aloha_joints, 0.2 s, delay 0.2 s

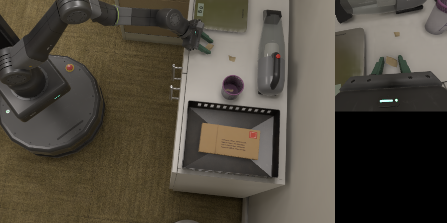R joints -68 51 69 -54 26 -108, 460 658 16, 57 45 -68, 62 -78 0, 40. Torso joints 263. Camera 882 86 1457, -21 18 -96, 63 78 1
[-1.178, 0.897, 1.207, -0.938, 0.458, -1.893, 0.36, 0.263]

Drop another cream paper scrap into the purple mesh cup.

[-1.178, 0.897, 1.206, -0.932, 0.460, -1.900, 0.08, 0.263]
